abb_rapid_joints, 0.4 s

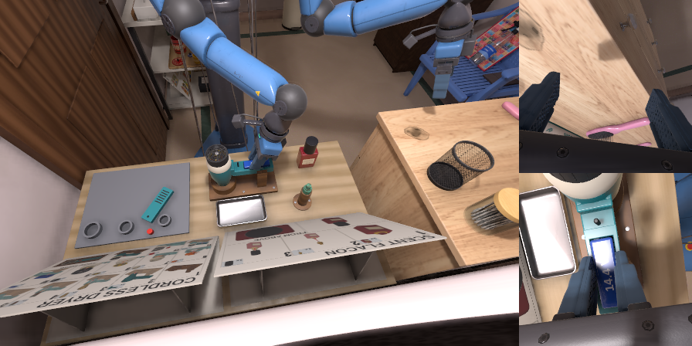R joints -44 33 50 -15 -97 -48, 474 83 906, 1 -34 -94, -100 -3 0, 23. L joints 55 11 110 0 -95 -4, 360 620 1045, 24 35 -90, -79 62 3, 94. Torso joints 805. Base. Camera 843 52 1461, -51 6 -86, 11 99 1
T_ROB_R: MoveAbsJ [-43.8,33.4,50.3,-15.0,-97.2,-48.3], vmax, fine, tool0;
T_ROB_R: g_MoveTo 23.1;
T_ROB_L: MoveAbsJ [55.4,10.6,109.6,0.1,-94.9,-3.8], vmax, fine, tool0;
T_ROB_L: g_MoveTo 94.0;
Set_torso [805.4];
Set_base [0.0,0.0,0.0];

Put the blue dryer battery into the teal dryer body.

T_ROB_R: g_MoveTo 38.1;
Set_base [-0.1,0.1,0.0];
